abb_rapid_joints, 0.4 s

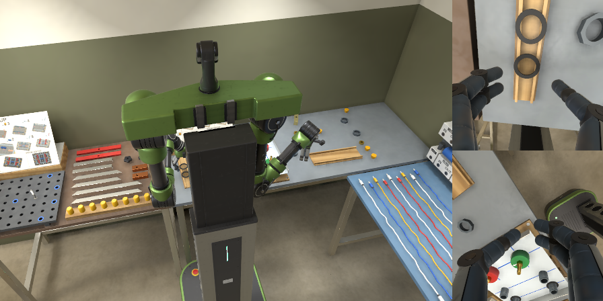R joints 69 -11 135 25 -91 147, 241 -506 201, 0 0 -100, -88 47 0, 18, tips 0 -18 145, 12 17 147, -12 17 146. L joints -9 -4 107 39 -93 108, 436 95 83, 0 0 -100, 5 -100 0, 64, tips 0 41 146, 12 -40 147, -12 -40 146. Torso joints 718. Base. Camera -907 151 1423, 72 -15 -68, -23 -97 -2
T_ROB_R: MoveAbsJ [68.8,-11.1,135.2,24.8,-91.3,147.3], vmax, fine, tool0;
T_ROB_R: g_MoveTo 17.6;
T_ROB_R: Set_thumb [0.0,-18.0,145.3];
T_ROB_R: Set_index [11.5,16.7,146.5];
T_ROB_R: Set_middle [-11.5,16.8,146.0];
T_ROB_L: MoveAbsJ [-8.8,-3.5,107.0,39.1,-93.0,107.7], vmax, fine, tool0;
T_ROB_L: g_MoveTo 64.0;
T_ROB_L: Set_thumb [0.0,41.2,145.6];
T_ROB_L: Set_index [11.5,-40.4,146.8];
T_ROB_L: Set_middle [-11.5,-39.6,146.4];
Set_torso [717.8];
Set_base [0.0,0.0,0.0];

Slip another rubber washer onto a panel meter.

T_ROB_R: g_MoveTo 18.0;
T_ROB_R: Set_thumb [0.0,-17.7,145.3];
T_ROB_R: Set_index [11.5,17.3,146.4];
T_ROB_R: Set_middle [-11.5,16.6,146.0];
T_ROB_L: MoveAbsJ [-8.8,-3.7,106.0,38.8,-91.9,106.9], vmax, fine, tool0;
T_ROB_L: g_MoveTo 58.0;
T_ROB_L: Set_thumb [0.0,37.2,145.6];
T_ROB_L: Set_index [11.5,-37.3,146.8];
T_ROB_L: Set_middle [-11.5,-36.6,146.4];
Set_base [0.0,0.1,0.0];
